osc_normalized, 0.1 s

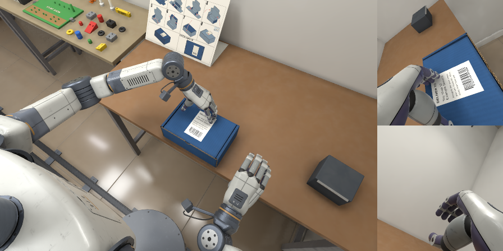R 437 -251 991, 89 3 -45, 45 -4 89, 35, tips 15 22 124, 21 72 125, 4 72 125, -12 72 121, -27 74 109. L 559 2 884, -4 8 -100, -17 98 9, 96, tips 15 12 123, 21 -106 124, 2 -106 126, -13 -107 122, -28 -103 103. Base. Camera 177 -250 1588, 40 31 -86, 55 -83 -5

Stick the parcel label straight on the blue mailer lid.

[0.000, 0.000, 0.000, 0.000, 0.000, 0.000, 0.27, 0.000, 0.000, 0.000, 0.000, 0.000, 0.000, 0.000, 0.000, 0.000, 0.000, 0.000, 0.000, 0.000, 0.000, 0.000, -0.022, -0.004, -0.002, 0.000, 0.000, 0.000, -1.00, 0.000, 0.000, 0.000, 0.000, 0.000, 0.000, 0.000, 0.000, 0.000, 0.000, 0.000, 0.000, 0.000, 0.000, 0.000, 0.000, 0.000, 0.000]
